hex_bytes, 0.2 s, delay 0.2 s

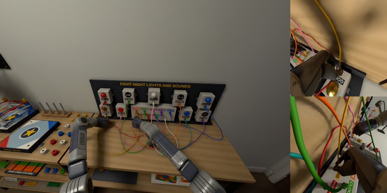R -39 575 566, 15 36 92, -98 17 9, 0, tips 15 39 124, 17 55 126, 6 44 65, -10 41 59, -21 41 53. L -323 582 587, -17 29 94, -76 -64 6, 0, tips 16 -39 124, 16 -56 126, 7 -44 66, -9 -41 59, -22 -41 53. Base. Camera 627, 0 54 84, 100 0 0

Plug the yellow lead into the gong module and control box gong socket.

7E37EA83B80D7E17EBFFF8008008008008008008008008008008008008008008007C47FD8307EE7EA7F4FFF8008008008008008008008008008008008008008008007F6800804
